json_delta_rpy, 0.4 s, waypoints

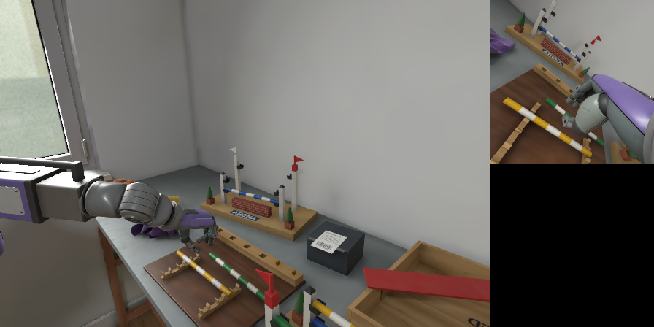R 444 -511 94, 19 -4 -98, 96 -19 19, 22, tips 15 29 122, 24 66 123, 7 66 123, -9 31 78, -18 32 71. Base. Camera -5 -992 512, 77 57 -30, 58 -81 -4

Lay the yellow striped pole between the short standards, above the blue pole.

{"arm": {"position": {"x": -24.4, "y": -3.8, "z": -18.3}, "rotation": {"roll": 0.3, "pitch": 1.0, "yaw": -1.0}, "grip": 0.23, "thumb": {"thumb_x": 0.2, "thumb_y": -0.1, "thumb_z": 0.0}, "index": {"index_x": 0.0, "index_y": 0.1, "index_z": 0.0}, "middle": {"middle_x": 0.0, "middle_y": -0.3, "middle_z": 0.0}, "ring": {"ring_x": 0.0, "ring_y": -0.1, "ring_z": -0.4}, "little": {"little_x": 0.4, "little_y": -0.1, "little_z": 0.6}}, "base": {"forward": 0.0, "left": 0.1, "turn_left": 0.0}}
